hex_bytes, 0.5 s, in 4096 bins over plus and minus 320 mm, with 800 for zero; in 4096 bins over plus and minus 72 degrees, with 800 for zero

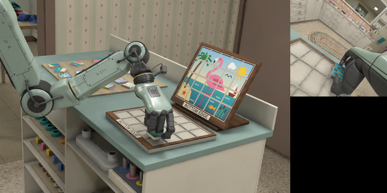R 76 573 1204, 0 100 0, 50 0 -87, 27, tips 22 25 129, 23 88 131, 8 54 76, -14 51 68. Base. Camera 611, 2 35 94, 100 -7 0

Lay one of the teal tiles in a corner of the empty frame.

8047FD86B7F580081FE6B800800800800800800800800800800800800800800800
